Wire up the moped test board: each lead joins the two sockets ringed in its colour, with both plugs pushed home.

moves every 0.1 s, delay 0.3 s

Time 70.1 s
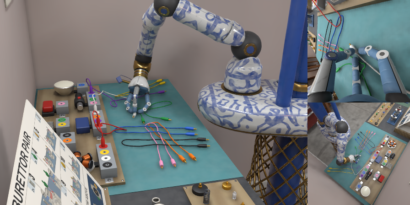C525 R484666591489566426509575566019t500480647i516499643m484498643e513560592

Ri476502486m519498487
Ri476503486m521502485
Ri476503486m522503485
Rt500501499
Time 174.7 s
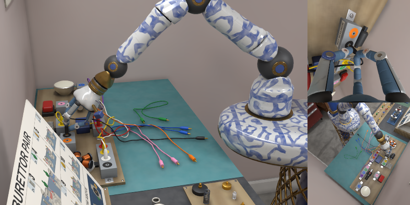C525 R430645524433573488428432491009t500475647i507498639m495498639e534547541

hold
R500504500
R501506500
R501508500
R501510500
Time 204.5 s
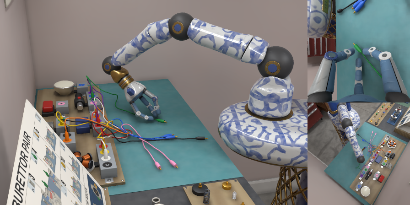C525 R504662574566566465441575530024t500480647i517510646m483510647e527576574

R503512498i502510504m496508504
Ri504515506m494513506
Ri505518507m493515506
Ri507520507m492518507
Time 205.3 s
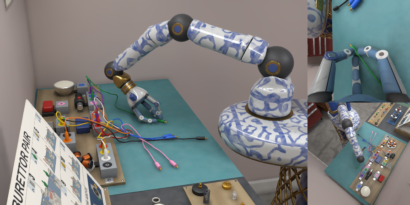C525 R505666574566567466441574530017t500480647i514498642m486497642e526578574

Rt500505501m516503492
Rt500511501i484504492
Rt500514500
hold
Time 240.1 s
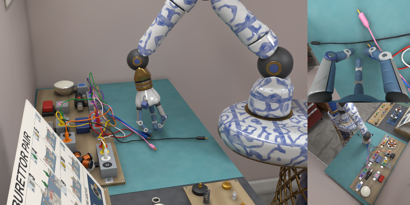C525 R503661543522597486418526551025t500480647i517511647m482510647e543540559

R502503507500496500500
R504502511500494500500
R505501514500492500500
R505500516500490500500
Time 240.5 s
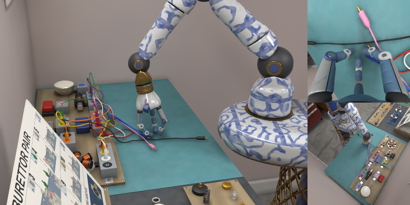C525 R504663544522597487416526548024t500480647i517509646m482510647e543541559

R505500516500489500500
R504500515500489500500
R502499512500490500500
R499495507500493498500
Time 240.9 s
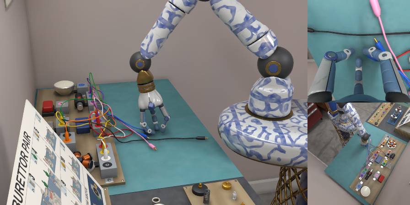C525 R506664551524597490410526536024t500480647i517510646m483510646e544541562

R495490502499496495500
R487487501497497488500
R480487502495496481500
R472491503494495475500
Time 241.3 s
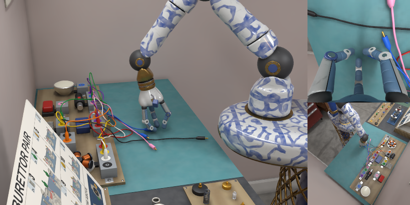C525 R506662554528596492408529526024t500480647i517510646m483510646e543542563

R469496503494496472500
R470502502495497476500
R472506502496497481500
R481505501497498487500
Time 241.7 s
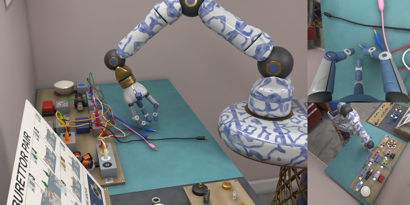C525 R496657555558581488421559517024t500480647i517510646m483510646e528563564

hold
R500501500500500498500
hold
hold
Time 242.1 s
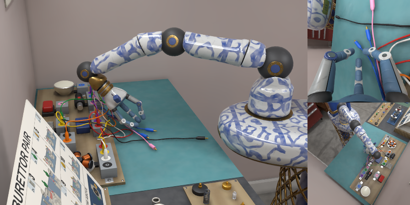C525 R488658555572567486434574512024t500480647i517510646m483510646e519588559

hold
R506505498500502500500
R512510495501504500500
R514511495
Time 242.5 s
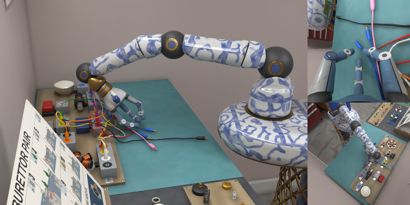C525 R489658555573567486434574512024t500480647i517510646m483510646e519589559

R511511497500501500500
R507516499
R504519500
R502516500
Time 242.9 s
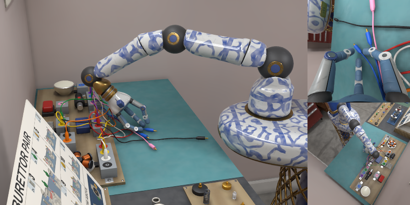C525 R493663554573567484435574515024t500480647i517510646m483510646e521584561

R503512499i503506503m497506503
Ri503513505m497513505
Ri504516506m497515506
Ri505518506m496518506
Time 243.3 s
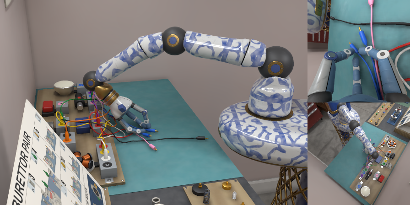C525 R493666554572567483434574515018t500480647i515499643m485499643e520586561

Rt500496500i489504500m511504500
Ri478498488m522498488
hold
Rt500498500i486501491m513500492
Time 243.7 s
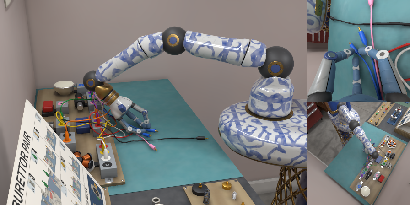C525 R494666554572567483434574515017t500479647i514499643m486499643e520586561

Ri487501493m512500493
Ri487500493
Rt500501499i487500492
hold
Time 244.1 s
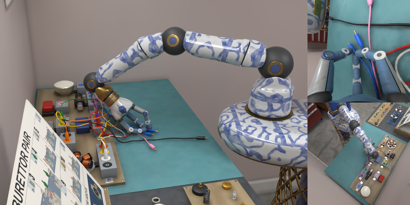C525 R494667553572567483434574515012t500475647i507494639m494495638e520586561

hold
hold
Rt500501501i486502494m513502494
Rt500503501i478503486m520500486
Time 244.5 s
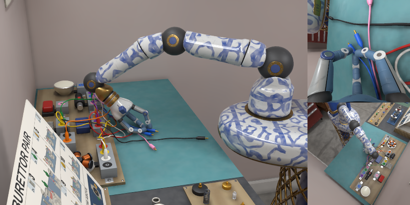C525 R494667554572567483434574515013t500474646i507494638m494494638e520586561

Rt500505500i477503485
Rt500506499
Rt500506498i477503486
Rt500506497
Rt500506496
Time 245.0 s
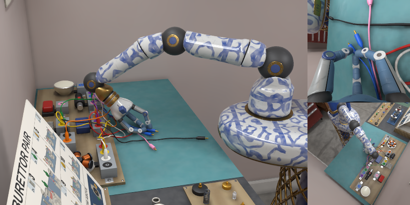C525 R494667553572567483434574515011t500476647i507494638m494495638e520586561

hold
hold
hold
hold
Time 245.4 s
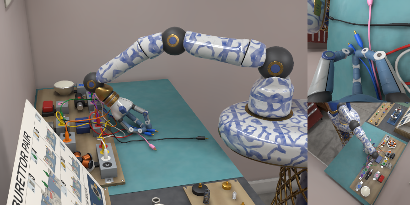C525 R494667553572567483434574515011t500477645i507494638m494495638e520586561

hold
R500502501t500500501i505512507m495511507
R499500500t500503500i502511506m498510506
R499500500i501510505
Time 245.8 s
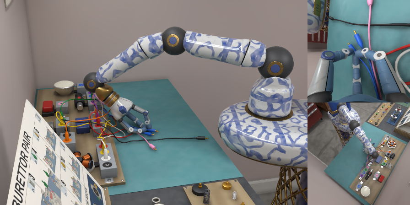C525 R494667553572567483434574515010t500477645i507494638m494495638e520586561

R499500500500500500500t500502501i512514507m487515506
R501495500501500503500i513517506m484514506
R502490500502500505500i516517506m483516506e508475507
R503488500502500507500i513516505m486515505e509471508
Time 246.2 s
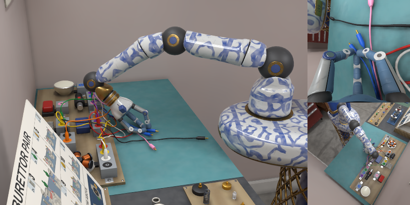C525 R494666553572567483435574515009t500480645i509499642m492499642e520586561

R503489500501500507500i510513504m491512503e509472504
R502492500i505508502m496507502e506482501
Ri498499500m505497499
Ri494493498m508493498
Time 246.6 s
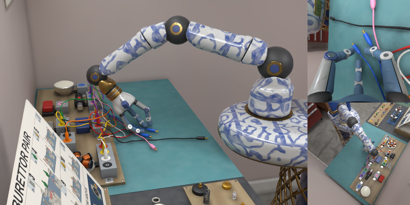C525 R495662554566574485428568516036t500480647i523516648m476516648e524574563

Ri493492498m507493498
hold
Ri498497499
R501500500m501499500
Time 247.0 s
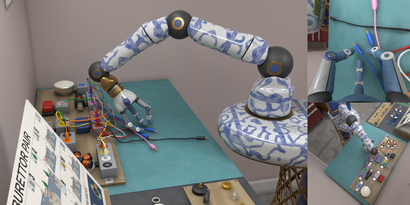C525 R495661553565574485428567517028t500480647i520513647m481512647e524573563

R504503500501504502500
R507507499501509503500
R506510499501508503500
R502512500
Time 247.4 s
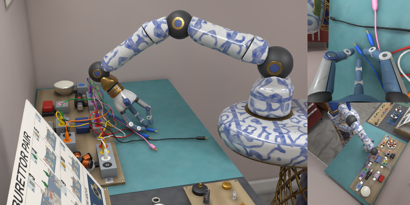C525 R496661553564575484427566518025t500480647i518510646m483511647e525572564

R500509500
R501507499
Ri501506503m498506502
R502505499i502507503m498507503
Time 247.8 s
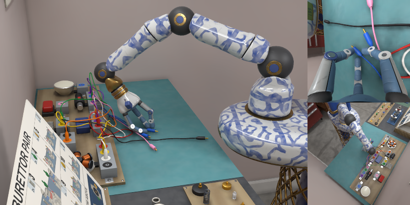C525 R497665553561577480427564524020t500480647i517505644m484505645e526571565

Ri502508504m497508503
Rt500493500i494502502m505503502
Rt500492500i482495491m519495491
Ri483496491m518495491
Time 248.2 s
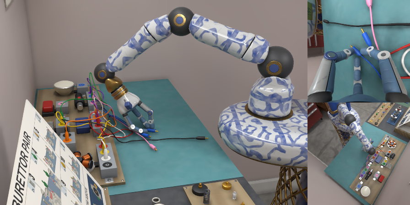C525 R497665553561577480427564524020t500480647i516504644m484504645e526571565

Ri491498495m509498495
Ri492500497m507501498
Ri491500497
hold
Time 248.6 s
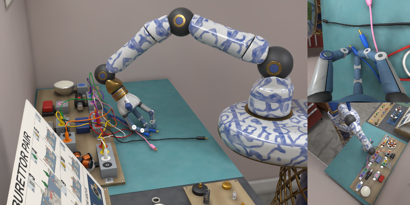C525 R497666553561577480427564524014t500472647i508500642m491500642e525571565

hold
hold
hold
Ri484495488m516495489
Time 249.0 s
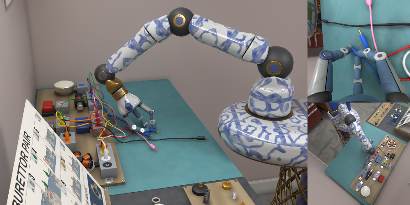C525 R497666553561577480427564524014t500472647i508500642m491500642e525571565

Ri482495487m519494487
Ri483495488
Ri484498490m517497489
hold
Rm516498490
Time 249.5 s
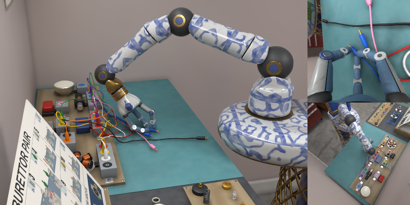C525 R497666553561577480427564524014t500472647i508498641m492498641e525571566

hold
hold
hold
hold
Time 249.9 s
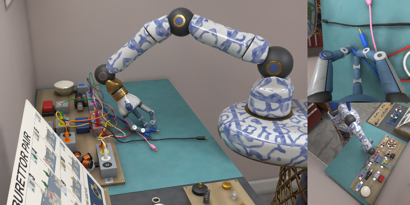C525 R497666553561577480427564524014t500472647i508497641m492498641e525571565

hold
R502499500
R511493501
R521485504500500501500
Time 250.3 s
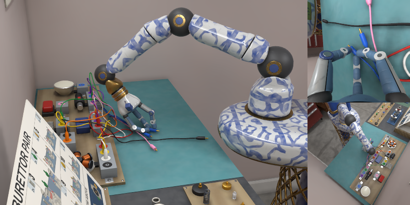C525 R497666553561577480427564524014t500472647i508497641m492498641e525571565

R530476516500500505500
R532470531501500510500
R525470546502500515500
R513473555503499520500
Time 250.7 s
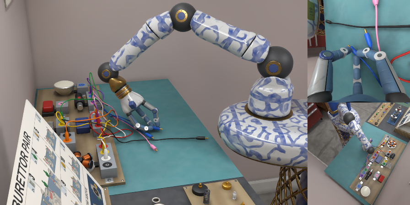C525 R503662554560578480426563524014t500472647i508497641m492498641e531560568

R499476559504498523500
R489477559504499525500e542473514
R478478555505499527500
R469479551506498529500
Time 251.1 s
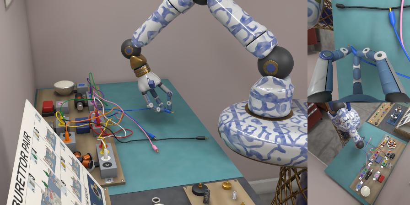C525 R510650575538591483412541525014t500472647i508497641m492498641e550540574

R460480543507498530500
R453481538507499530500
R448482531507499530500
R443484524508498530500
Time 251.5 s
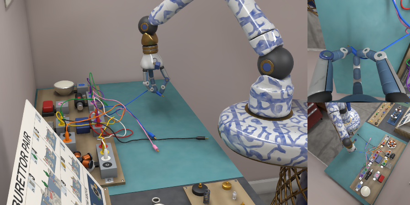C525 R499641598500600491403502524014t500472647i508497641m492498641e563534579

R440486515508499529500
R438488508508499528500
R436493502508499526500
R436500497507500523500
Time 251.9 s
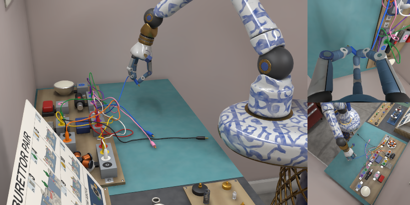C525 R475634610459591501411459520014t500472647i508497641m492498641e566536584

R443514493505500519500
R455527492504500514500
R473529494502500509500
R488524496
